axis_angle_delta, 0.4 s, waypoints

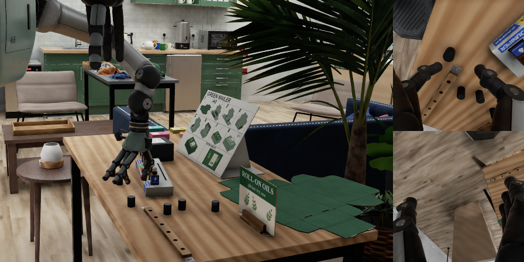R 366 -304 499, 0 0 -100, 0 100 0, 126, tips 0 -75 145, 23 74 147, 0 74 147, -23 74 147. L 386 269 86, -5 -6 -100, 69 72 -7, 49, tips 0 34 145, 23 -101 131, 0 -32 146, -23 -101 130. Base. Camera 487 -1164 566, 5 97 -22, 100 -5 3

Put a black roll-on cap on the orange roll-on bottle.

right position: 0.0 0.0 0.0; thumb: 0.0 0.0 0.0; index: 0.0 0.0 0.0; middle: 0.0 0.0 0.0; ring: 0.0 0.0 0.0
left position: -1.3 -2.2 -2.2; rotation: -0.01 0.04 1.00 8.7; gripper: 5.0; thumb: 0.0 0.1 0.0; index: 0.0 -0.3 -0.3; middle: 0.0 0.0 0.0; ring: 0.0 -0.1 0.0
base: 0.0 0.0 0.0
